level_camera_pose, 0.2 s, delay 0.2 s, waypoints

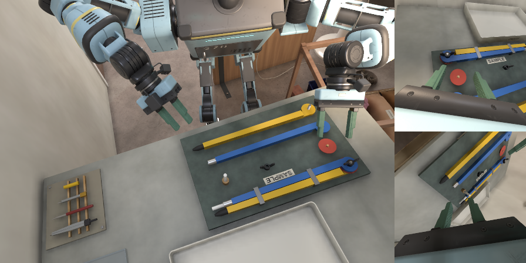R -112 569 379, 52 73 -45, 83 -55 7, 37. L 307 644 359, -8 67 -74, -99 -1 10, 64. Base. Camera 727, -10 85 52, 99 12 0
R472642345552573455583445507037 L577661340492567426401499510064 B500500500

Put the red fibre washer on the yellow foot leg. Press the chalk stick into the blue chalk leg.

R487652332540573445591476535037
